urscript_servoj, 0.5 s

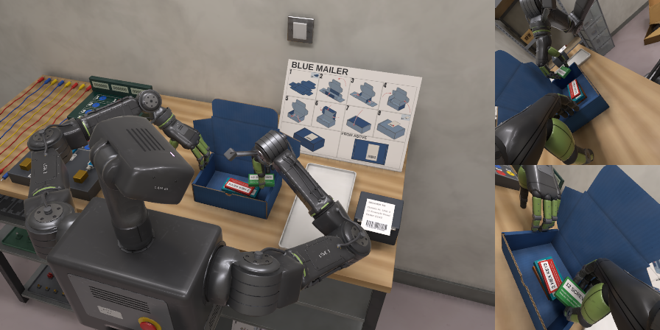R joints 59 30 -47 110 49 -91 32, 503 -87 951, 0 0 -100, 90 44 0, 40, tips 15 13 124, 21 70 125, 3 67 125, -12 65 122, -27 65 109. L joints 85 42 -82 81 117 -71 -59, 515 145 939, 1 -3 -100, 4 100 -3, 76, tips 15 -1 124, 21 -92 125, 4 -92 125, -12 -93 121, -27 -92 108. Torso joints 376. Base. Camera -419 -379 1868, 70 25 -67, 31 -95 -3
servoj([1.0309, 0.5260, -0.8286, 1.9208, 0.8496, -1.5860, 0.5574]) # right
rq_move(148) # right
set_thumb([0.015, 0.013, 0.124]) # right
set_index([0.021, 0.070, 0.125]) # right
set_middle([0.003, 0.067, 0.125]) # right
set_ring([-0.012, 0.065, 0.122]) # right
set_little([-0.027, 0.065, 0.109]) # right
servoj([1.4775, 0.7379, -1.4273, 1.4095, 2.0416, -1.2445, -1.0257]) # left
rq_move(53) # left
set_thumb([0.015, -0.001, 0.124]) # left
set_index([0.021, -0.092, 0.125]) # left
set_middle([0.004, -0.092, 0.125]) # left
set_ring([-0.012, -0.093, 0.121]) # left
set_little([-0.027, -0.092, 0.108]) # left
set_torso([0.376])
set_base([0.000, 0.000, 0.0000])

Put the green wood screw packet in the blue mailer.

servoj([1.0813, 0.2960, -0.9473, 1.8554, 0.5697, -1.8059, 0.9623]) # right
rq_move(187) # right
set_thumb([0.014, 0.027, 0.123]) # right
set_index([0.021, 0.065, 0.124]) # right
set_middle([0.004, 0.061, 0.123]) # right
set_ring([-0.012, 0.062, 0.121]) # right
servoj([1.4763, 0.7304, -1.4420, 1.4055, 2.0250, -1.2491, -1.0180]) # left
rq_move(51) # left
set_index([0.021, -0.093, 0.125]) # left
set_middle([0.003, -0.092, 0.127]) # left
set_ring([-0.012, -0.092, 0.121]) # left
set_little([-0.028, -0.094, 0.107]) # left
